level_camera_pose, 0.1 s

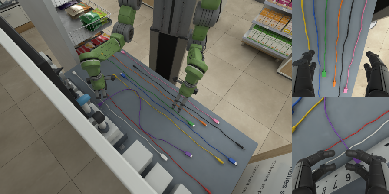R -241 751 485, -1 100 0, 18 0 -98, 22, tips 19 -19 131, 18 19 130, -18 19 131, -18 -19 131. L 214 753 444, 0 100 0, 62 0 78, 126, tips 18 74 147, 18 -74 147, -18 -74 147, -18 74 147. Base. Camera 821, 0 85 52, 100 -1 0
R440688371499600500518500402022t500500500i500500500m500500500r500500500 L554688361500600500562500578126t500500500i500500500m500500500r500500500 B500500500

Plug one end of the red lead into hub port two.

R439688373500600500501500400022t500499500r500499500
